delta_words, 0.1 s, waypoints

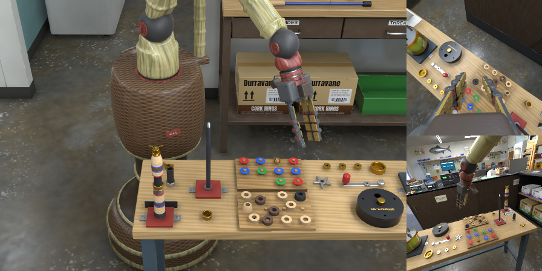R 302 913 1245, 28 90 -34, -77 0 -63, 43. Base. Camera 1153, 0 59 81, 100 0 0

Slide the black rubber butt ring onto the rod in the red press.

R down 9 tipaway 0 B500501500
